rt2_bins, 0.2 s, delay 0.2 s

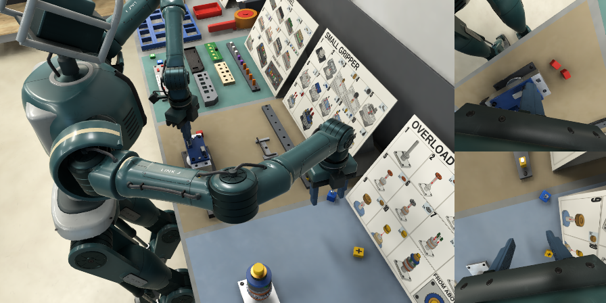R 568 -282 108, 0 -1 -100, 100 0 0, 63. L 272 88 95, 0 0 -100, 70 72 0, 0. Base. Camera 200 -889 938, 14 71 -69, 96 -26 -7

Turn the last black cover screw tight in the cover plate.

0 128 128 128 128 128 128 110 128 128 126 128 128 166 255 128 128 128
